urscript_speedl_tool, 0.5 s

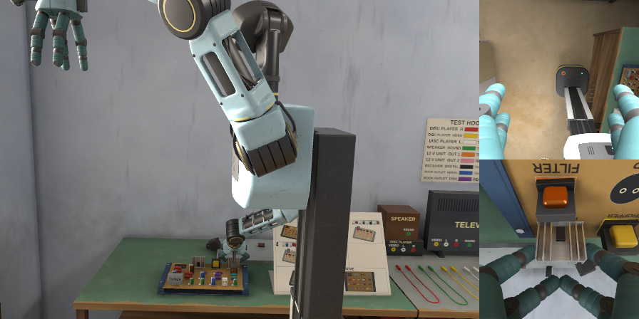R -3 624 1455, -2 70 71, -100 0 -3, 46, tips 18 -29 130, 19 33 131, -19 7 125, -19 -6 125. L -338 -48 768, 0 100 0, -4 0 100, 112, tips 19 66 131, 19 -66 131, -19 -66 131, -19 66 131. Base. Camera 702, 1 17 99, 100 -3 0

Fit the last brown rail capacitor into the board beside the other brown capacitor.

speedl(in_tool([-0.030, 0.000, -0.029, 0.00, 0.00, 0.00]), a=5) # right
rq_move(118) # right
set_thumb([0.002, -0.012, 0.002]) # right
set_index([0.000, 0.009, 0.000]) # right
set_middle([0.000, 0.052, 0.013]) # right
set_ring([0.000, -0.053, 0.013]) # right
speedl(in_tool([0.000, -0.001, 0.000, 0.00, 0.00, 0.00]), a=5) # left
rq_move(0) # left
set_thumb([0.000, 0.000, 0.000]) # left
set_index([0.000, 0.000, 0.000]) # left
set_middle([0.000, 0.000, 0.000]) # left
set_ring([0.000, 0.000, 0.000]) # left
set_base([0.000, 0.000, 0.000])
